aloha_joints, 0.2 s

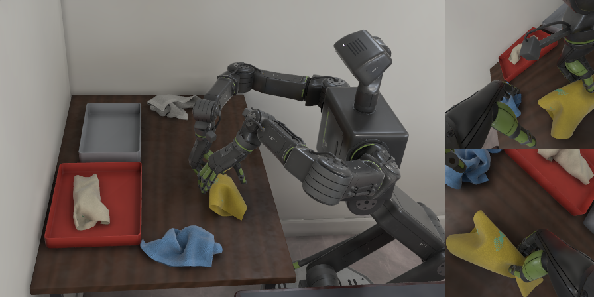R joints 91 24 -86 89 -87 89 -118, 446 -39 853, -60 3 -80, 80 11 -59, 19, tips 17 24 126, 21 60 127, 3 56 126, -12 52 123, -28 51 109. L joints 123 41 -106 119 84 -76 78, 443 125 951, -10 -1 -100, -100 0 10, 96, tips 15 10 124, 21 -103 125, 4 -104 125, -13 -105 122, -27 -100 105. Torso joints 283. Base. Camera 640 1392 1935, -12 -82 -56, -99 11 6
[2.155, 0.721, -1.848, 2.075, 1.470, -1.335, 1.368, 1.00, 0.015, 0.010, 0.124, 0.021, -0.103, 0.125, 0.004, -0.104, 0.125, -0.013, -0.105, 0.122, -0.027, -0.100, 0.105, 1.594, 0.414, -1.508, 1.553, -1.517, 1.561, -2.066, 0.20, 0.017, 0.024, 0.126, 0.021, 0.060, 0.127, 0.003, 0.056, 0.126, -0.012, 0.052, 0.123, -0.028, 0.051, 0.109, 0.283, 0.000, 0.000, 0.000]

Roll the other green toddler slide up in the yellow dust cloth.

[2.155, 0.721, -1.848, 2.075, 1.470, -1.335, 1.368, 1.00, 0.015, 0.010, 0.124, 0.021, -0.104, 0.125, 0.004, -0.104, 0.125, -0.013, -0.104, 0.122, -0.028, -0.102, 0.104, 1.575, 0.376, -1.502, 1.440, -1.446, 1.612, -2.132, 0.05, 0.015, 0.040, 0.123, 0.020, 0.052, 0.124, 0.004, 0.052, 0.124, -0.012, 0.049, 0.121, -0.028, 0.051, 0.109, 0.283, 0.000, 0.000, 0.000]
